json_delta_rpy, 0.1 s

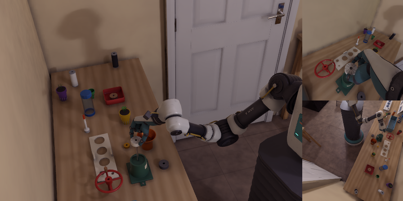R 539 -406 1050, 44 13 -89, 29 -96 0, 25, tips 15 19 124, 15 73 125, 6 46 63, -10 43 56, -22 41 51. Base. Camera 850 554 2097, -29 -71 -64, -91 41 -5

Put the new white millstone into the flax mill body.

{"arm": {"position": {"x": -0.1, "y": -0.2, "z": -6.1}, "grip": 0.11}}
